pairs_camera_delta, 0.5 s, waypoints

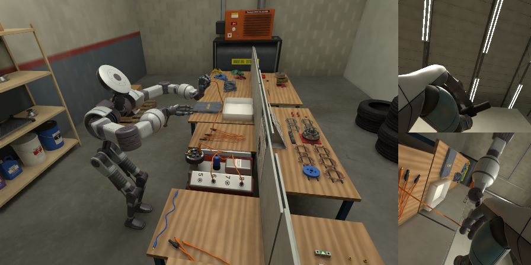R -66 -165 1642, 99 6 12, -7 -51 86, 45, tips 21 25 153, 34 91 154, 9 91 154. L 73 -404 1701, 53 18 -83, 18 93 32, 12, tips 21 -40 153, 35 -74 155, 8 -72 154. Base. Camera 1148, -4 -85 -52

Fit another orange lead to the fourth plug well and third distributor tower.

R: position x=+8 y=-16 z=+24 rotation rx=+0.0 ry=-1.3 rz=-0.8 grip=+5 thumb thumb_x=+0 thumb_y=-3 thumb_z=+0 index index_x=+0 index_y=+2 index_z=+0 middle middle_x=+0 middle_y=+2 middle_z=+0 | L: position x=-8 y=-64 z=-35 rotation rx=-0.5 ry=+0.0 rz=-0.5 grip=-12 thumb thumb_x=+5 thumb_y=-34 thumb_z=-14 index index_x=-4 index_y=+19 index_z=-7 middle middle_x=+0 middle_y=+15 middle_z=-8 | base forward=+0 left=+0 turn_left=+0.0
